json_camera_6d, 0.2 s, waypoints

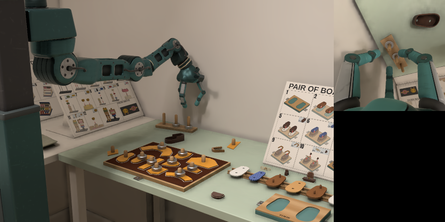R 91 -34 1874, 1 96 26, -100 2 -2, 49, tips 0 -33 152, 28 16 152, -29 17 152. Base. Camera 1349, -1 -96 -27
{"arm": {"position": [0.091, -0.034, 1.874], "rotation": [0.021, 0.264, -0.964, -1.000, 0.017, -0.018], "gripper": 0.049, "thumb": [0.000, -0.033, 0.152], "index": [0.028, 0.016, 0.152], "middle": [-0.029, 0.017, 0.152]}, "base": [0.000, 0.000, 0.000]}

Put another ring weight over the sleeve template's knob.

{"arm": {"position": [0.092, -0.003, 1.883], "rotation": [0.021, 0.263, -0.965, -1.000, 0.017, -0.017], "gripper": 0.048, "thumb": [0.000, -0.033, 0.152], "index": [0.028, 0.016, 0.152], "middle": [-0.028, 0.016, 0.152]}, "base": [-0.001, 0.000, 0.000]}
